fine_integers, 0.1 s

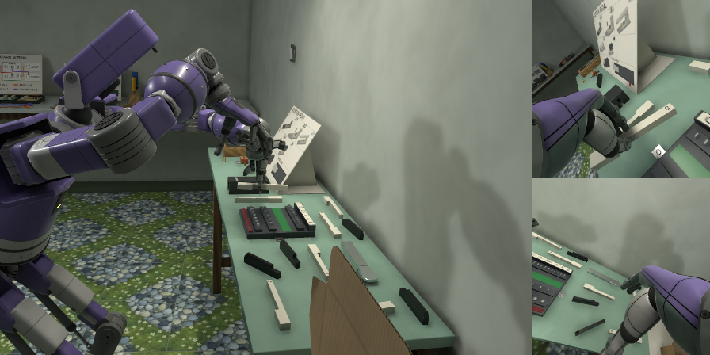R 537 -79 1124, 0 0 -100, 100 0 0, 96, tips 15 -12 123, 24 105 124, 6 106 125, -10 40 66. L 573 303 918, 0 0 -100, -1 -100 0, 8, tips 15 -33 124, 24 -56 126, 6 -57 125, -10 -42 56. Base. Camera 611 -1131 1415, -1 95 -32, 100 3 5
53742,-7913,112432,22207,22198,4,9600,1503,-1229,12298,2370,10537,12435,607,10630,12534,-1004,4031,6626,57341,30308,91781,31378,-110,51,820,1512,-3337,12420,2350,-5642,12553,647,-5671,12537,-1007,-4236,5598,0,0,0

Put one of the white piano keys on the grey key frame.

53725,-7929,112419,22211,22206,14,9600,1492,-1200,12307,2312,10562,12425,593,10631,12533,-1015,4000,6653,59057,26221,91681,31342,2631,137,0,1615,-4392,12060,2243,-5095,12358,605,-5140,12312,-1005,-4239,5590,-2,-1,1
